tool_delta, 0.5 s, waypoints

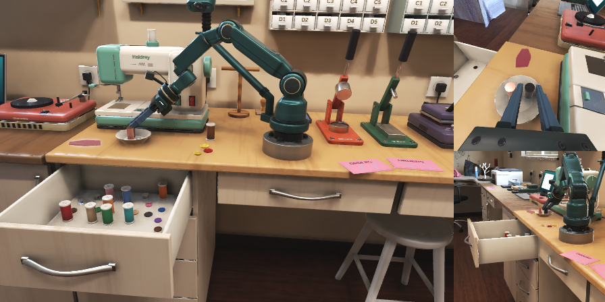R -293 313 974, -76 64 -10, -14 0 99, 27. Camera 532, 1 37 93, 100 -3 0

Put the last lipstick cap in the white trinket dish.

R545486462509503494500
